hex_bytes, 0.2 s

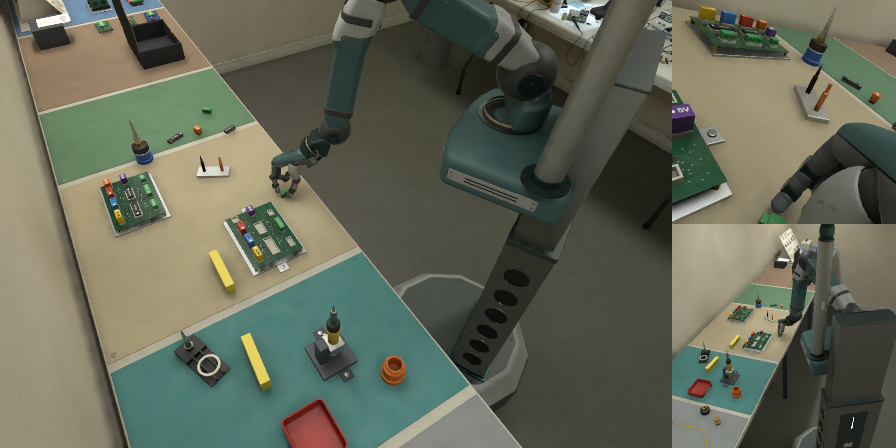R -132 830 852, -14 95 -27, -88 0 48, 11, tips 14 28 124, 16 64 125, 7 44 70. Base. Camera 849, 1 75 66, 100 -1 0

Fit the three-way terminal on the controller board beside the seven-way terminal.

800800800800800800E77800800800800800800800800812800800800
